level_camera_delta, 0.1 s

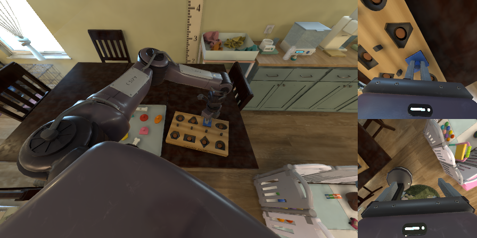R 548 370 3, 0 100 0, 82 0 -57, 110. L 176 607 408, 0 100 0, 76 0 64, 14. Base. Head 35 55. Camera 670, 0 82 57, 100 0 0

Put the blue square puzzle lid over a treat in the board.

R500500500500500500500 L501503500500500500496 B500500500 E499500
